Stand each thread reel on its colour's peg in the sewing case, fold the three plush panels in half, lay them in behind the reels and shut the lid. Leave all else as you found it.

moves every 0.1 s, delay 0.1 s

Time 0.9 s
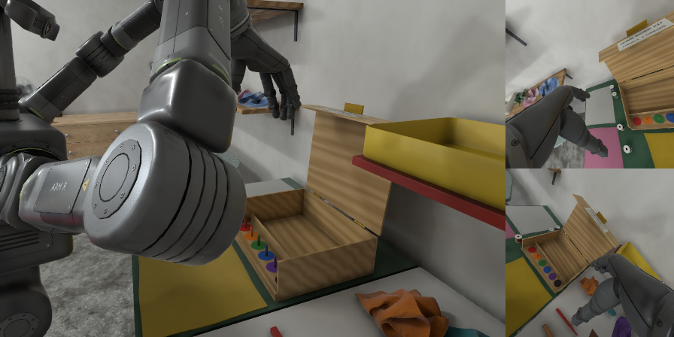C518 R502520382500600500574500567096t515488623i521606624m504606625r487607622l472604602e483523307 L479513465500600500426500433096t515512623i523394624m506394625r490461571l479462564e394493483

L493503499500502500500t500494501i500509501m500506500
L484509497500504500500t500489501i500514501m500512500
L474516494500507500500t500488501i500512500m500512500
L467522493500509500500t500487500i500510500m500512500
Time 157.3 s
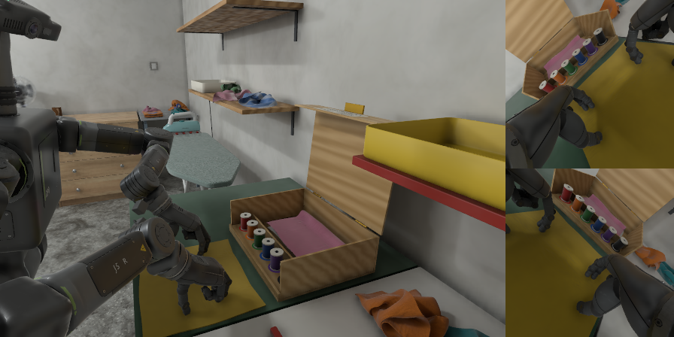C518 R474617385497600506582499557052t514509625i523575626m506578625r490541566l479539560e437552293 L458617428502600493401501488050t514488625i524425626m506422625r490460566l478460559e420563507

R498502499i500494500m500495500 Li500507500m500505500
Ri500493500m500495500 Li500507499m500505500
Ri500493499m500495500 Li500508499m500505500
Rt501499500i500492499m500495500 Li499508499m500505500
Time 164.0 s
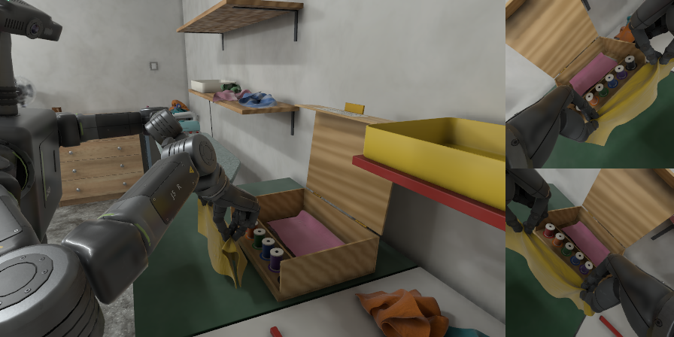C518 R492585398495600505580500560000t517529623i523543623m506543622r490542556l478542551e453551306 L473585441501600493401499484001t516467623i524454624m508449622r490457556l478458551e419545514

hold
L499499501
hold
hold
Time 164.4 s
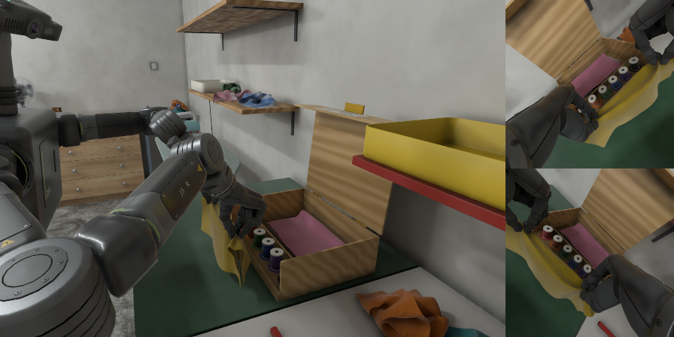C518 R494585399496600506579500561000t517529623i523543623m506543622r490542556l478542551e454550307 L475585442502600493401500483001t516467623i524454624m508449622r490457556l478458551e418545514

hold
hold
hold
hold
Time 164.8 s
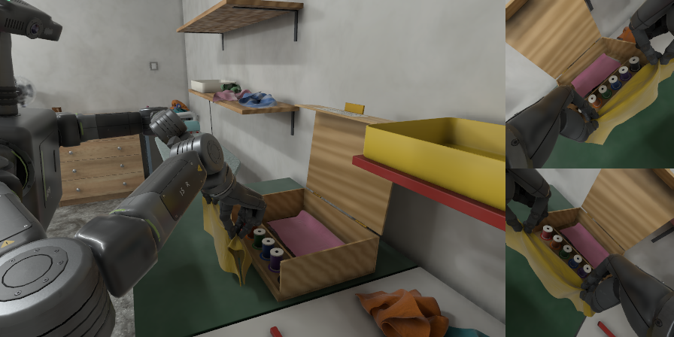C518 R494585400496600506579499561000t517529623i523543623m506543622r490542556l478542551e454550307 L475585442502600493401500483001t516467623i524454624m508449622r490457556l478458551e418545514

R504499503 L504499503
R510499506 L510499506
R516500509 L516500508
R519501510 L519501510
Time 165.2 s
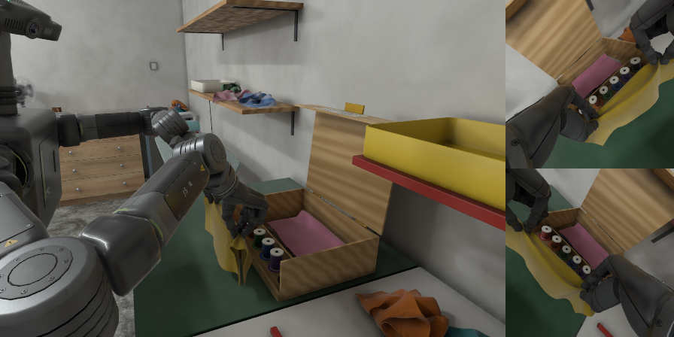C518 R496585400496600506579500561000t517529623i523543623m506543622r490542556l478542551e455550308 L477585443502600493401500483001t516467623i524454624m508449622r490457556l478458551e418545514

R521502510 L520502510
R521502510 L521502511
R521502510 L521503510
R520503510 L521503510
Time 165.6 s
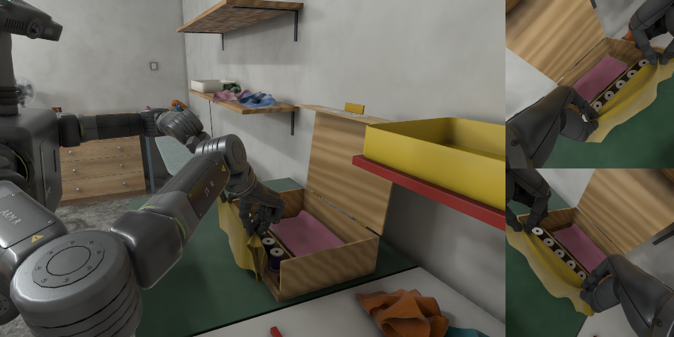C518 R504586404496600506579500561000t517529623i523543623m506543622r490542556l478542551e459552314 L486586446501600493401500483001t516467623i524454624m508449622r490457556l478458551e419546513

R520504510 L520504510501500499500e503500496
R520505510500500499500 L520505511501500498500e503500496
R521505510501500498500 L520505511
R520506510501500497500 L520506510500500498500
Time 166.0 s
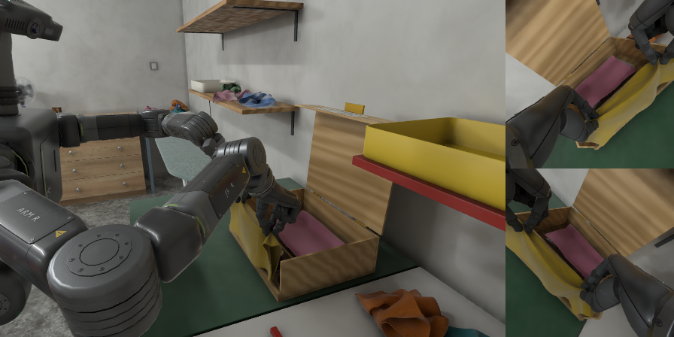C518 R513588407496600506579500561000t517529623i523543623m506543622r490542556l478542551e463553319 L495588450502600494401501483001t516467623i524454624m508449622r490457556l478458551e420546512

R520506509501501497500 L520506509501500497500
R520507509501501497500 L519507510501500496500
R520507509501500496500 L519507510502500496500
R519507510502500496500 L519508510501500496500m497514492
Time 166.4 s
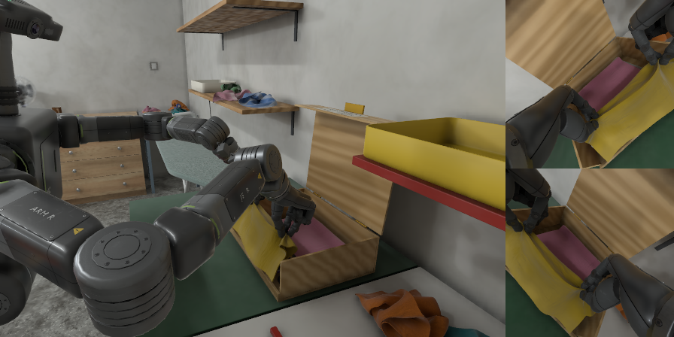C518 R521591411499600507579497561000t517529623i523543623m506543622r490542556l478542551e466555324 L503591453505600494401504483001t516467623i524454624m508449622r490457556l478458551e421548510

R518507509502500496500t503540481e504503511 L519508509502500496500
R519508509502500495500e504503511 L519509510502500496500
R519509509502500495500 L518509509502500495500
R518510509502500495500m498485490 L518510509502500494500
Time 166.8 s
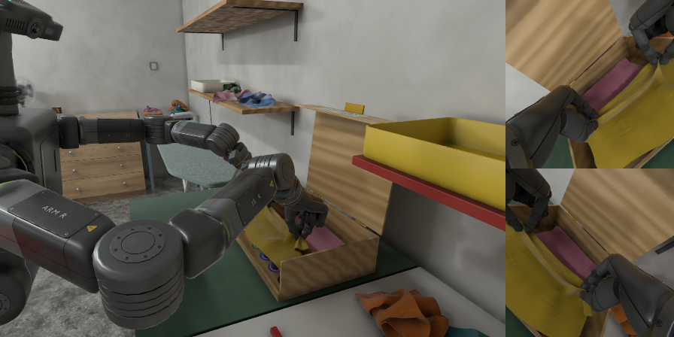C518 R531595414505599509579491561000t517529623i523543623m506543622r490542556l478542551e467557329 L513595457510599497402509484001t516467623i524454624m506449623r490457556l478458551e423551507

R518509509502500494500 L518509509502500494500
R518509509503500494500 L518509510502500494500e504505493
R518509509503501494500 L518509509503500494500e504504492
R518509508503501494500 L518510509503500494500
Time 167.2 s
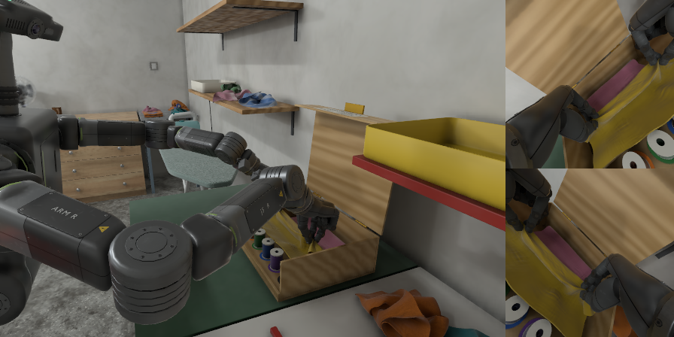C518 R538599417511599511578484561000t518529623i523544623m506543623r490542556l478542551e469560333 L520598460516599499403516484001t516467623i524454624m506449623r490457556l478458551e424554504

R518508508502500493500 L518509509502500494500
R518508509502500493500 L518509510502500494500
R519508509503500493500 L518508510503500493500
R518507509503500494500m498484489 L518507509503500493500
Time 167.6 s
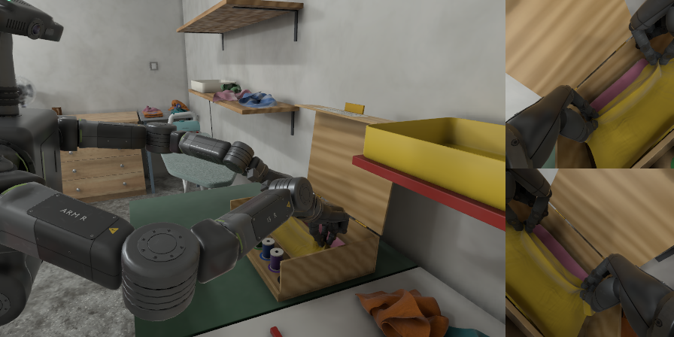C518 R546603420519597514576476560000t518530623i523544623m506543623r490542556l478542551e470563338 L528603463524597502404524485001t516467623i524453625m506449623r490457556l478458551e426556500

R515505507502500495500 L514505507502500495500
R510501505501500496500 L510502506502500496500
R504500503
hold
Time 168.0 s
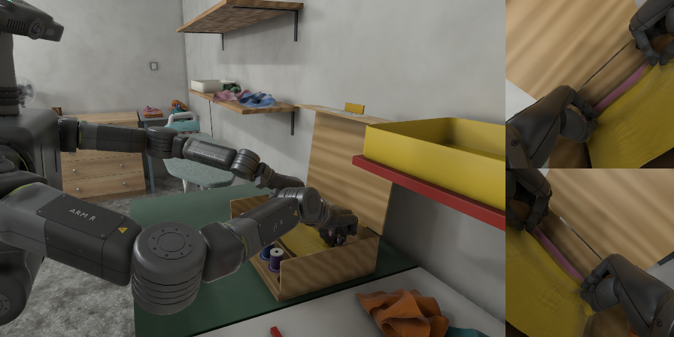C518 R554606424526595517574469559000t518530623i523544623m506543623r490542556l478542551e470565343 L536606466532595505406532486000t516466623i524453625m506449623r490457556l478458551e427559496

R499499500 L499499501
hold
hold
hold
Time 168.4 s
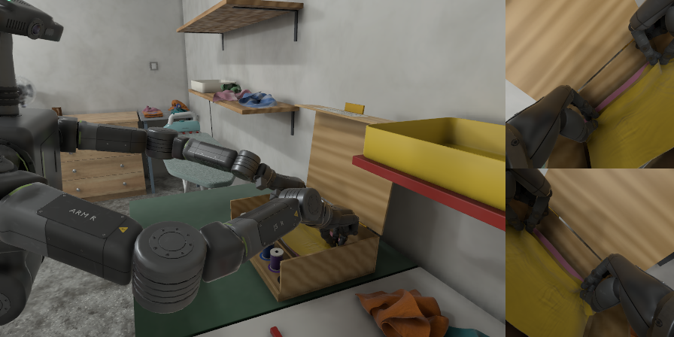C518 R555606424527595517574468559000t518530623i523544623m506543623r490542556l478542551e470565343 L537606466533594506407533486000t516466623i524453625m506449623r490457556l478458551e427559496

R498497500t503539482i494484491m498485489r500501500 L498498500t504463481
Rt501530488i497494496m499494494r500500502l500500501 L497497500t503472488i496509495m499507495r500501502l500501501
R497496499t499509498i502512502m501513501r500499503l500499503 L497496500t500494498i500492500m500492500r500503504l501502505
Rt497493501i503526503m500524502r500498507l501497506 L497496500t499510501i501480501m500482502r500502508l501503506
R497497500t497489501i501521501m500522501r500499505l501498506 Lt499514502i500479501m500482502r500501505l501502506
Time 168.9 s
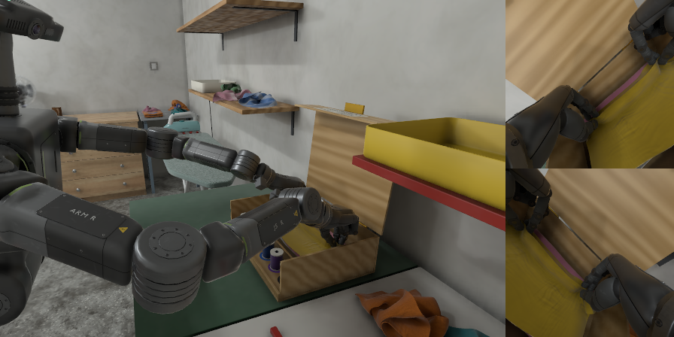C518 R555606424527595517574468559000t518531623i522546624m506546623r490543557l478542552e470565343 L536606466533594506407533486001t516466623i525451625m506447623r490458557l478459552e427559496

Rt497487502i499517500m499519501 L498498500t499515502i499482500m500487502
Rt499495500i499506499m500508500r500500502 Lt500506501i498493500m500496501r500500502
Rt500499500m500502501r500500502l500500502 Lr500500502l500500502
Rr500500502 Li500501500m500501500r500500502
